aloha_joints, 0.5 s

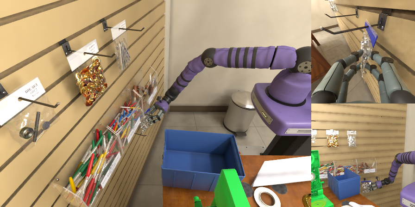R joints 28 95 -1 58 93 64 -60, 702 -94 614, 63 68 -38, 73 -68 0, 0, tips 20 -6 149, 18 10 149, -18 9 149, -18 -8 148. Torso joints 505. Camera 638 643 1399, 3 -75 -66, -100 -2 -2
[0.495, 1.660, -0.011, 1.004, 1.619, 1.123, -1.052, 0.00, 0.020, -0.006, 0.149, 0.018, 0.010, 0.149, -0.018, 0.009, 0.149, -0.018, -0.008, 0.148, 0.505]

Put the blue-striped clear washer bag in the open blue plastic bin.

[0.527, 1.571, 0.015, 1.247, 1.656, 1.121, -1.232, 0.00, 0.019, 0.014, 0.139, 0.018, -0.017, 0.135, -0.018, -0.017, 0.135, -0.018, 0.017, 0.135, 0.505]
